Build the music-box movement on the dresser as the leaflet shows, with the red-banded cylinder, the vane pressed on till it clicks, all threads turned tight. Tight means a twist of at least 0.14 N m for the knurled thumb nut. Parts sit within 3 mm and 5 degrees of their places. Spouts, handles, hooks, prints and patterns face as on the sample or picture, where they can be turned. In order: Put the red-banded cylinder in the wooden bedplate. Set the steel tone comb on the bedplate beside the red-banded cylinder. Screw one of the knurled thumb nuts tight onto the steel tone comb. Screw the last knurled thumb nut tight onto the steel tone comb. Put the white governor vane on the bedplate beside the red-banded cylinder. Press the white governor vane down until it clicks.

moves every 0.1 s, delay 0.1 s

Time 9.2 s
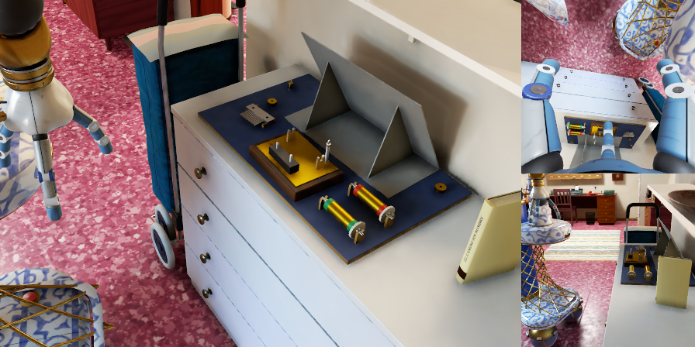C541 R430639403499600500476500597142t500418647i571541647m429541647e369536438

hold
B503497500
B512490500
B524480500
B533472500
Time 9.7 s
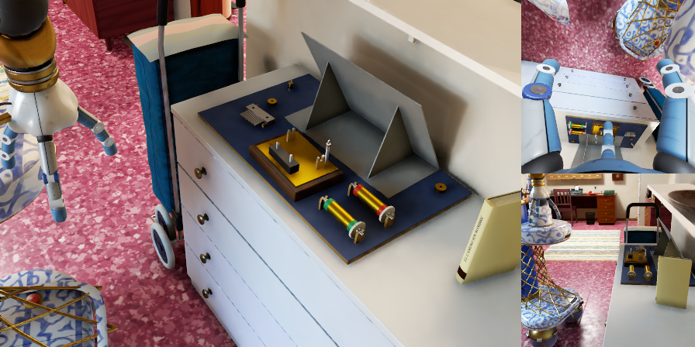C541 R436639401500600500476500597142t500418647i571541647m429541647e375536435

B537468499
B537468499
B533472500
B525479500
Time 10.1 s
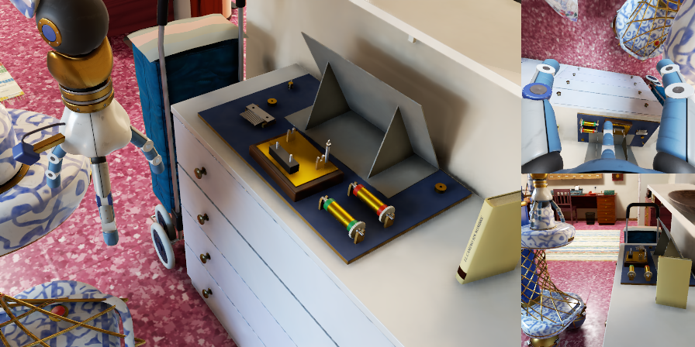C541 R453639392499600500477500597142t500418647i571541647m429541647e389536428

B514488500
hold
hold
hold
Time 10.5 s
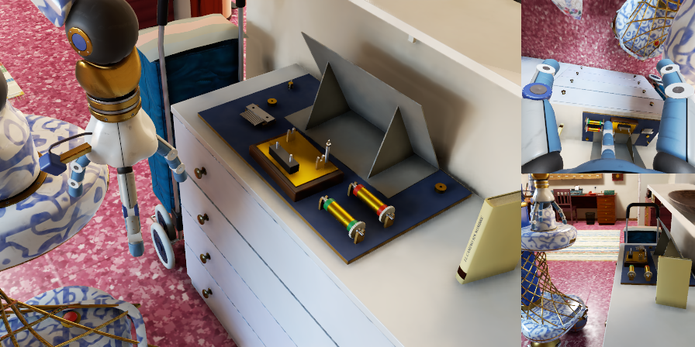C541 R459639389499600500477500597142t500418647i571541647m429541647e398536424

hold
hold
hold
R506503505500501500500t500505500i495497500m505497500
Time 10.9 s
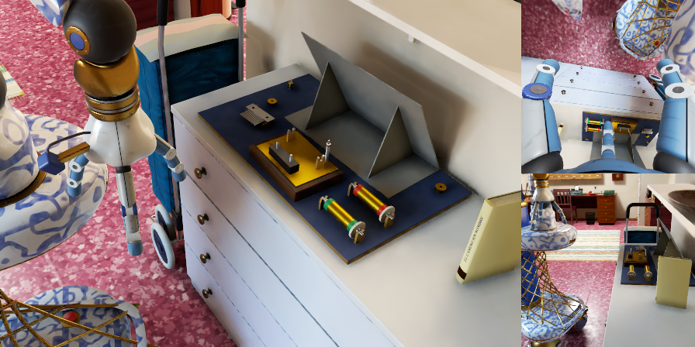C541 R459639389499600500477500597142t500418647i571541647m429541647e397536424

R513508512500504500500t500511500i491495500m509495500
R524515521500513500500t500511500i490494500m510494500
R533519527501524499500t500509499i491495499m509495499
R535519527502534499500t500507500i491495500m509495500
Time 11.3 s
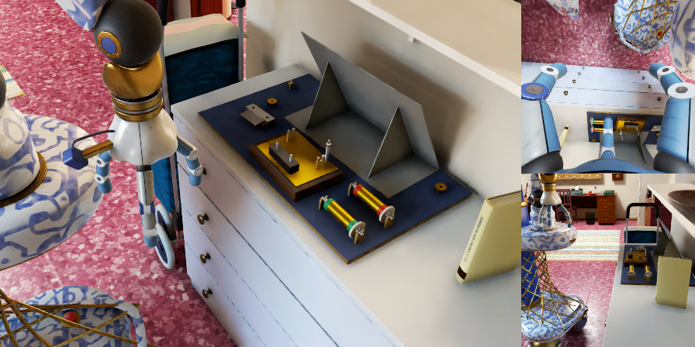C541 R467644395499600500490500600124t500429647i561535647m439535647e403536424

R532517523502541498500t500505500i490494500m510495500
R529515520502543498500t500506500i490494500m510494500
R527514518502544499500t500507500i490494500m510494500
R527513517502544499500t500508500i490494500m510494500
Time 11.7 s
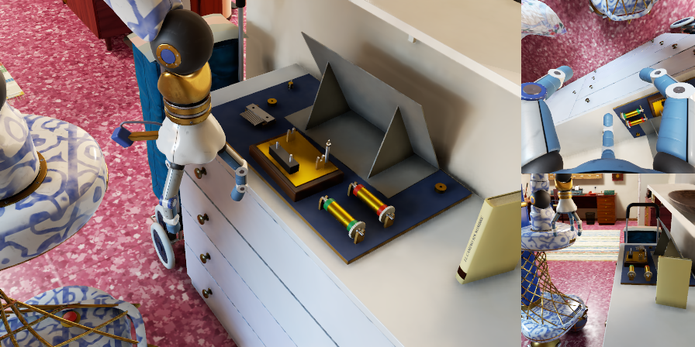C541 R481651405501600502549498587101t500438647i549528647m451528647e417539425

R527512517503543499500t500508500i490494500m510494500
R526512516503543499500t500508500i490494500m510494500
R526513516503543499500t500508500i489494500m510494500
R527513516504543499500t500509500i489494500m511494500
